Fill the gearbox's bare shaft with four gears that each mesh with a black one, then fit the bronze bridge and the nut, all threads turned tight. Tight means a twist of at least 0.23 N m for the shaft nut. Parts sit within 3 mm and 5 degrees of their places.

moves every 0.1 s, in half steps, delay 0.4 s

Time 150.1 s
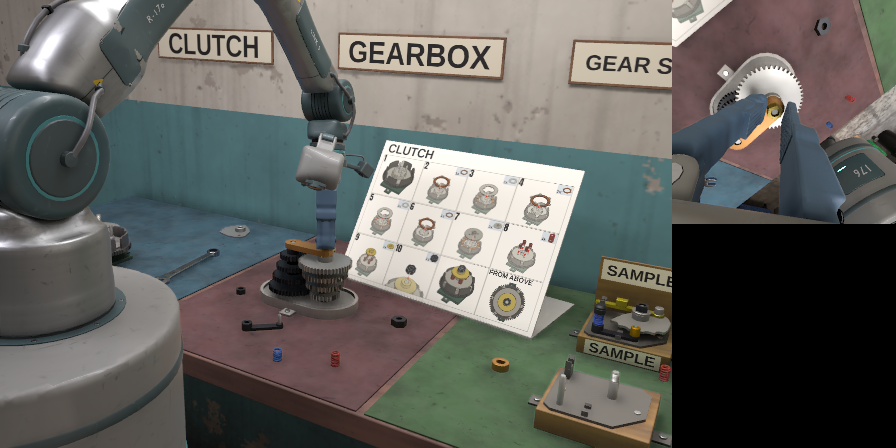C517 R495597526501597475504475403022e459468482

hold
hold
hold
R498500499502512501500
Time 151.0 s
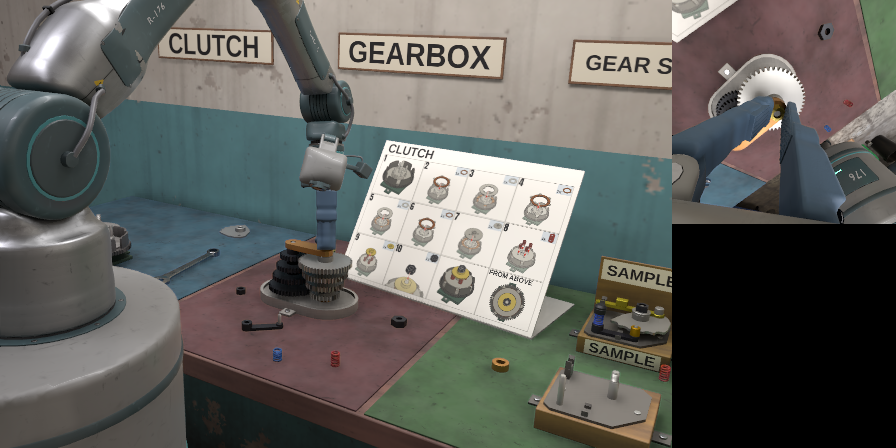C517 R495597526500597475501475403015e460469482

R492500506500616500500
R493502508502616501500
R495502509502618499500
R497502510501618498500
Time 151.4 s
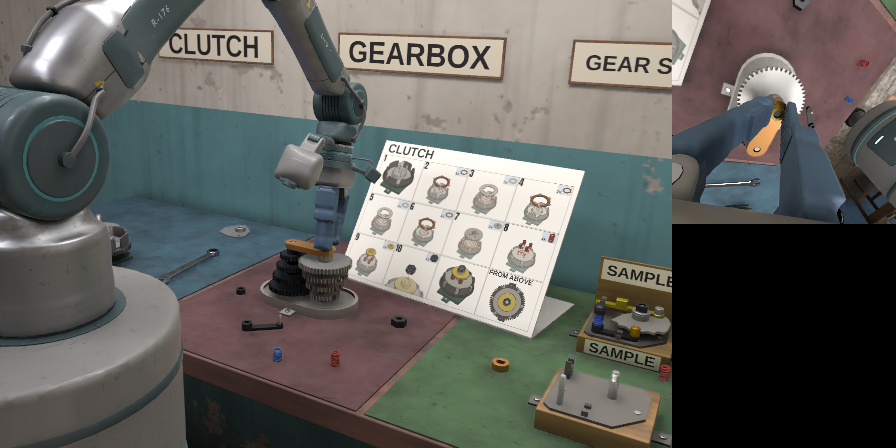C517 R493597527486597479446475420015e464470480

R499502510500618500500
R502502509502616501500
R503502509502616501500
R506502508500616500500
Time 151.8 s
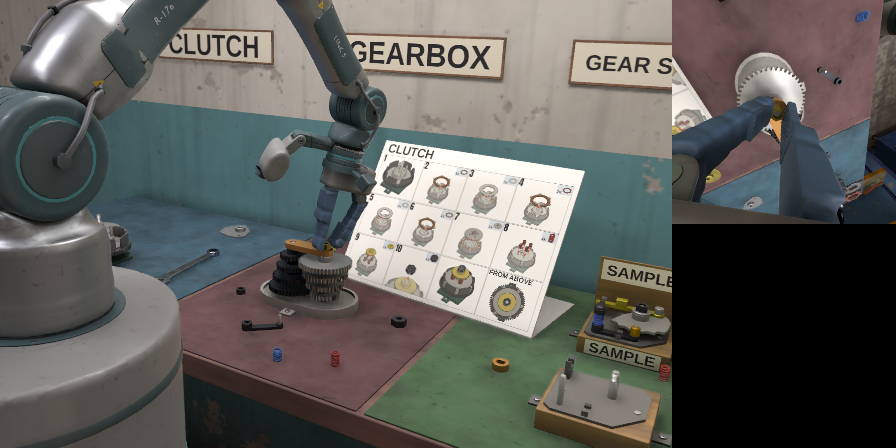C517 R492597528476597496404475485014e467467475

R508502507500618500500
R509502505502616501500
R510504503502610501500
R510504501502602501500
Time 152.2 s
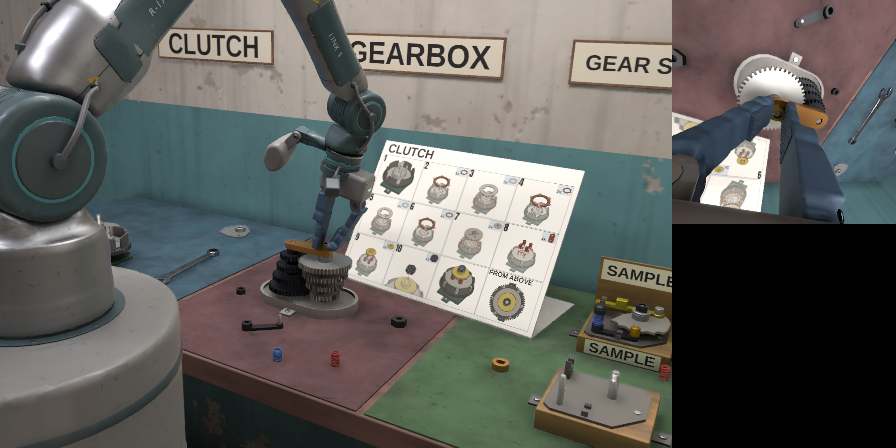C517 R492597530480597515423475559014e465462471

R509504498502590501500
R509504498502580501500
R507504498502572501500
R507504496502570501500
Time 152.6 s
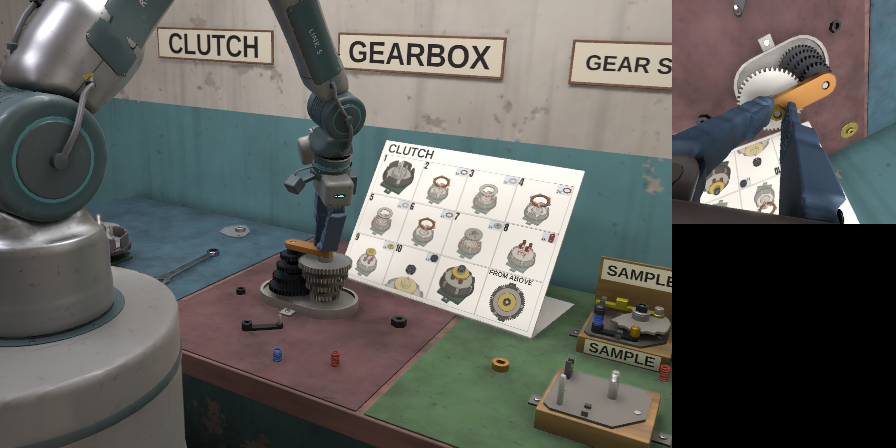C517 R494597531497597525488475596014e461458469

R506504495502568501500
R506504495502570501500
R504504495502564501500
R504504495502550501500
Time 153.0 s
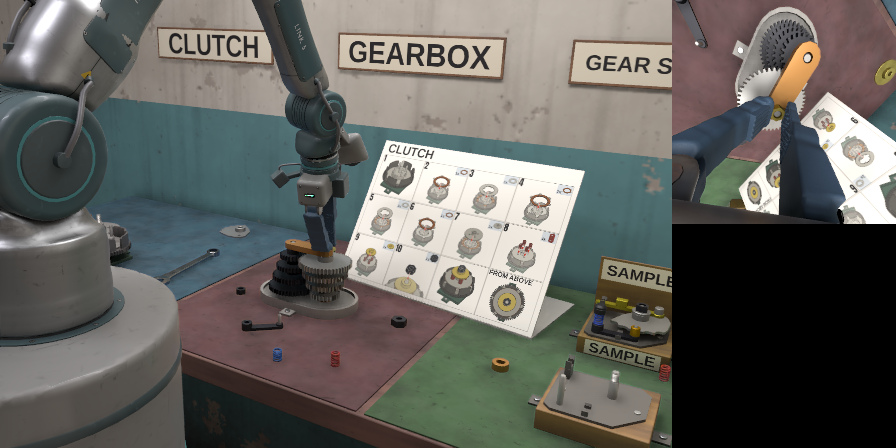C517 R495597531511597522540475588014e457457471

R503504497502534501500
R501504496
R501504496500510500500
hold
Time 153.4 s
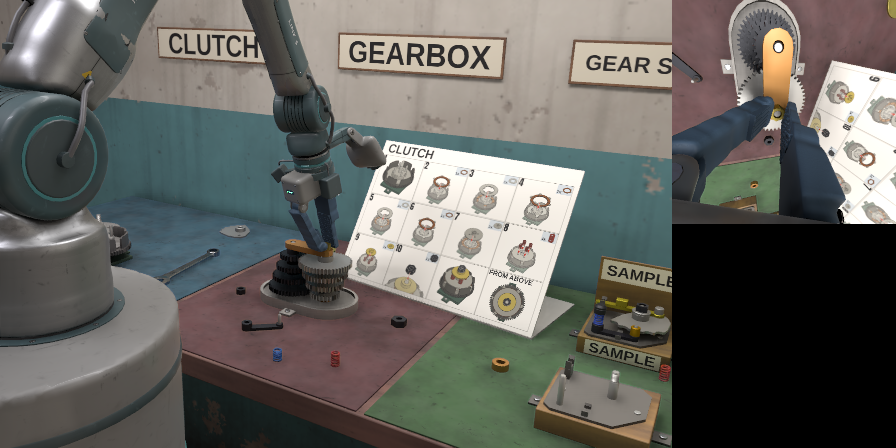C517 R496597530520597516574475562014e455458472

hold
R501506498500504500515
hold
hold
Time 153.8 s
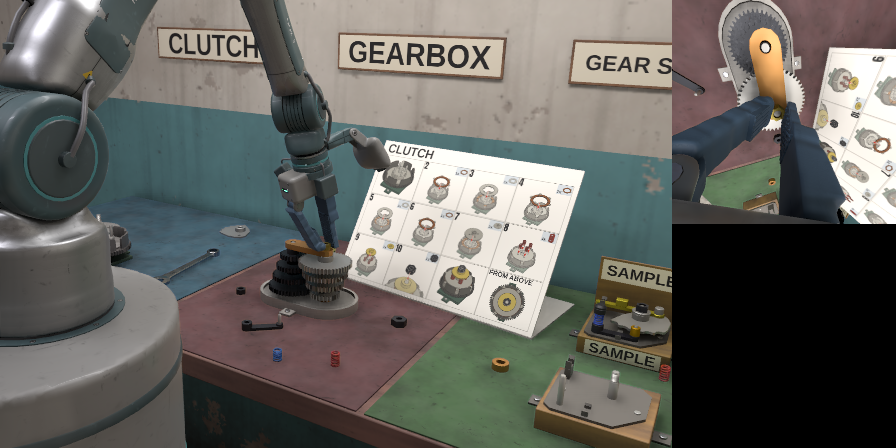C517 R497597530521597514580475554015e454458473

hold
hold
hold
hold
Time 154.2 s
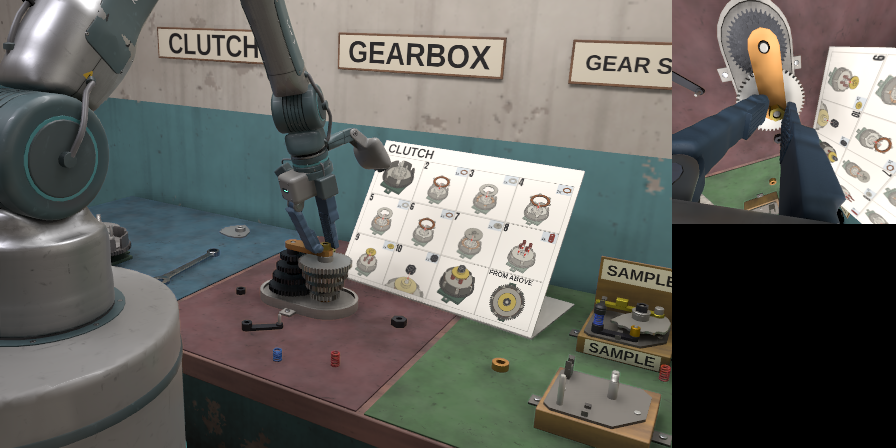C517 R497597531521597514581475554027e454458473

R499508496
R502502499
R504486499
R503462497502500499530
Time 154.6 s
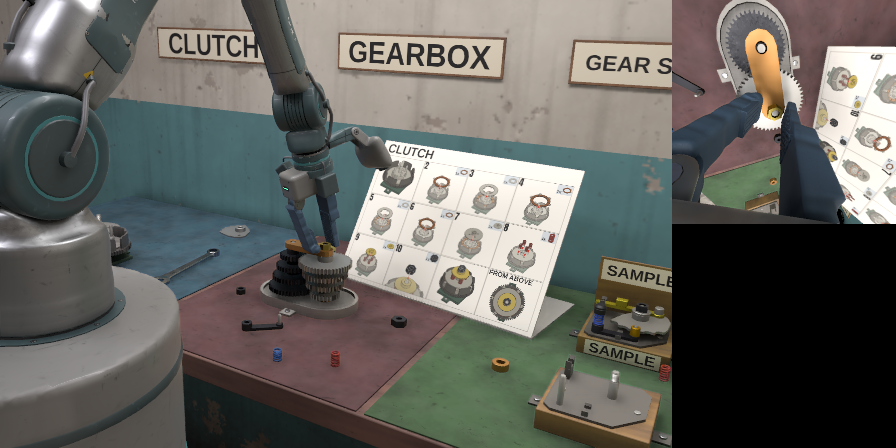C517 R497597530520597513581476553030e454458473

R495432488
R483416472
R470416453500502500500
R464430445
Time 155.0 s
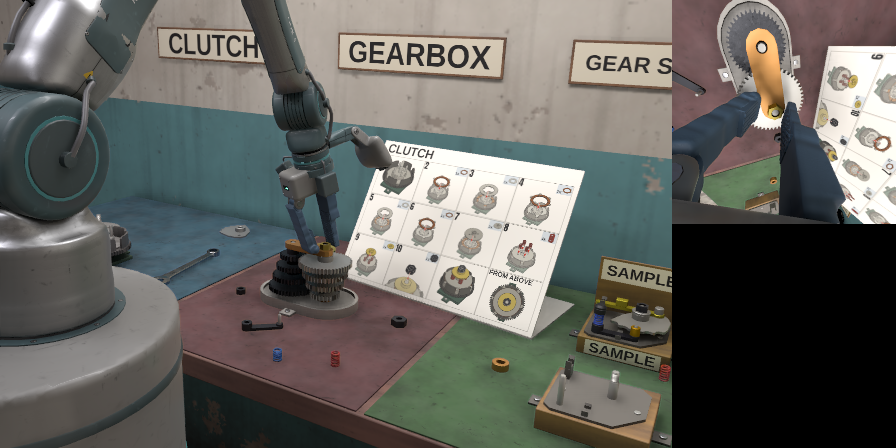C517 R497594531521597513581475553030e454456471

R473454458
R485478479
R496494493
hold
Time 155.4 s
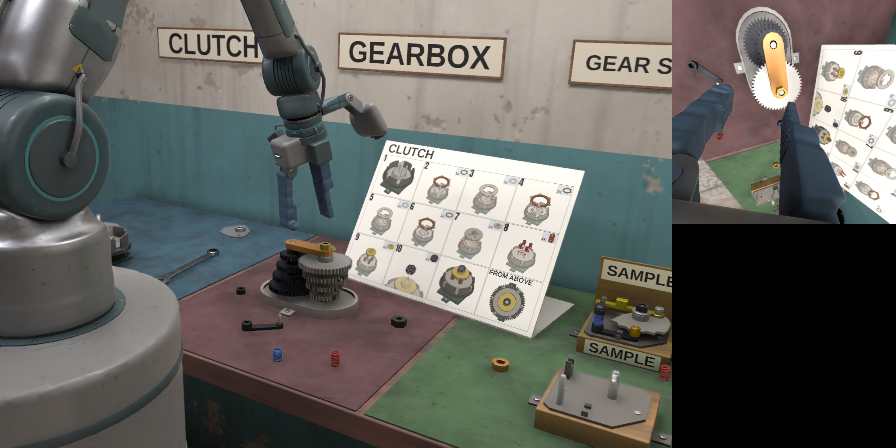C517 R492578523521597514581474553060e445445458

hold
R499496498
hold
hold
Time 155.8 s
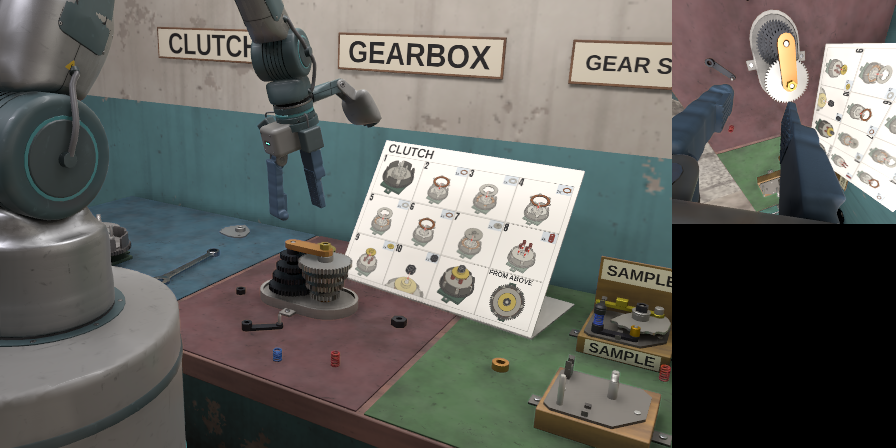C517 R491576520521597514581475553060e444443455

hold
hold
hold
hold
hold
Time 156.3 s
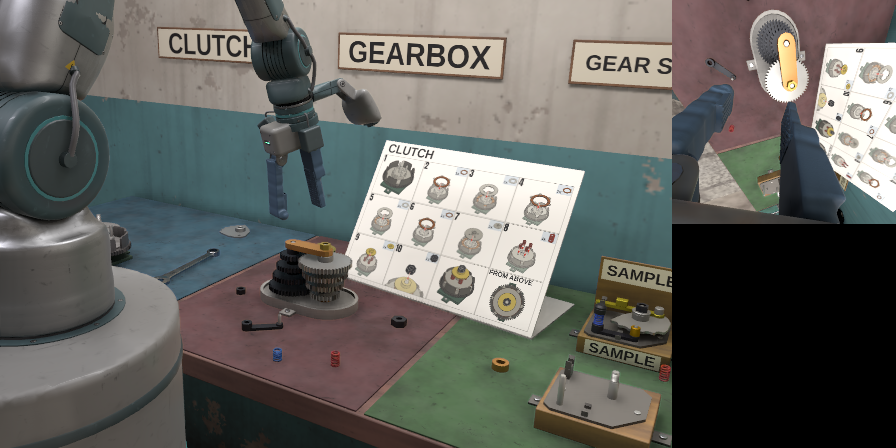C517 R490576520521597514581475553060e444443455

hold
hold
hold
hold
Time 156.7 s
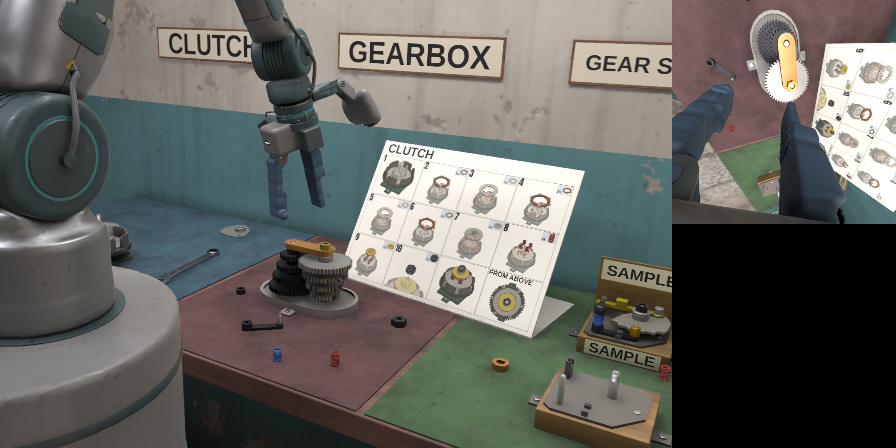C517 R490576520521597514581475553060e444443455

hold
hold
hold
hold
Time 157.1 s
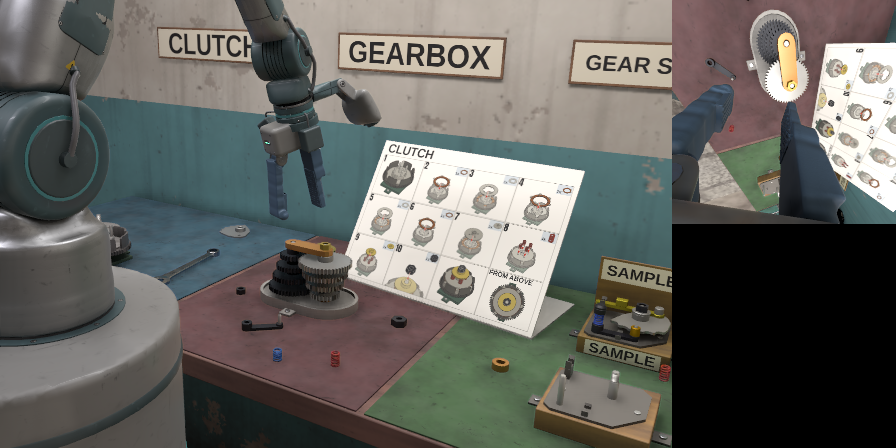C517 R490576520521597514581475553060e444443455

done
